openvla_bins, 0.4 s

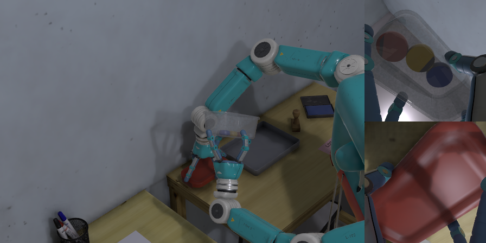R 82 165 2116, 5 81 58, 68 40 -62, 94, tips 0 -56 123, 92 0 112, 0 51 123, -92 0 112. L 134 34 1689, 7 -99 7, -68 0 73, 70, tips 0 40 123, 80 0 120, 0 -44 123, -85 0 117. Camera 1402, -5 -81 -58

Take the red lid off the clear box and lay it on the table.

129 138 135 128 128 128 159 128 128 128 128 128 128 128 128 128 128 128 128 128 128 128 128 128 128 111 128 128 128 128 128 128 128 128 128 128 128 128
